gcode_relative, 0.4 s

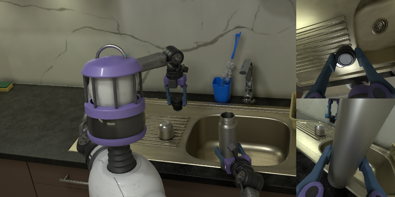R 517 206 936, 29 95 -9, 96 -29 0, 65. L 504 547 990, 0 -1 -100, 71 -70 0, 47. Camera -244 -883 1900, 35 81 -48, 89 -45 -11

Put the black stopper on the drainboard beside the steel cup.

T1 G91 G1 X0.0 Y0.0 Z0.0 A0.0 B0.0 C0.0 S55.4
T2 G91 G1 X-1.1 Y46.3 Z-65.0 A-0.3 B0.0 C-10.2 S38.1
